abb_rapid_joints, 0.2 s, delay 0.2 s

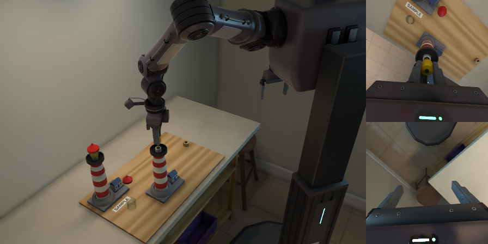R joints -6 4 -28 112 3 -105 25, 369 -69 214, 0 0 -100, 0 100 0, 110. L joints 51 131 -97 121 -46 3 -32, 125 539 279, 0 0 -100, 93 -37 0, 24. Torso joints 930. Base. Camera -857 731 1021, 79 -23 -56, -30 -95 -2
T_ROB_R: MoveAbsJ [-6.0,4.2,-28.3,112.1,3.4,-104.9,25.3], vmax, fine, tool0;
T_ROB_R: g_MoveTo 110.0;
T_ROB_L: MoveAbsJ [50.8,130.6,-96.8,121.2,-45.6,3.0,-31.7], vmax, fine, tool0;
T_ROB_L: g_MoveTo 23.7;
Set_torso [929.7];
Set_base [0.0,0.0,0.0];

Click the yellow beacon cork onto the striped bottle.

T_ROB_R: MoveAbsJ [-6.0,4.2,-28.4,112.1,3.4,-104.9,25.3], vmax, fine, tool0;
T_ROB_L: MoveAbsJ [50.9,129.7,-97.6,120.7,-44.9,2.5,-31.6], vmax, fine, tool0;
T_ROB_L: g_MoveTo 13.7;
